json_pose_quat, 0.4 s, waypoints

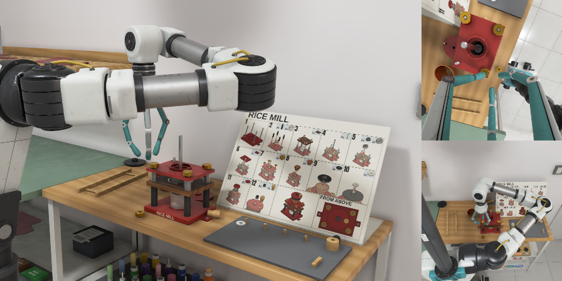R 364 -169 170, 3 -2 -100, -96 27 -4, 37, tips 0 -25 200, 22 12 199, -21 13 199. Base. Camera -531 -906 471, 83 50 -22, 52 -85 2
{"arm": {"position": [0.364, -0.169, 0.170], "rotation": [0.007, -0.603, 0.797, -0.017], "gripper": 0.037, "thumb": [0.000, -0.025, 0.200], "index": [0.022, 0.012, 0.199], "middle": [-0.021, 0.013, 0.199]}, "base": [0.000, 0.000, 0.000]}

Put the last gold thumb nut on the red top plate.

{"arm": {"position": [0.342, -0.168, 0.150], "rotation": [0.004, -0.858, 0.513, -0.006], "thumb": [0.000, -0.024, 0.200], "middle": [-0.022, 0.013, 0.199]}}
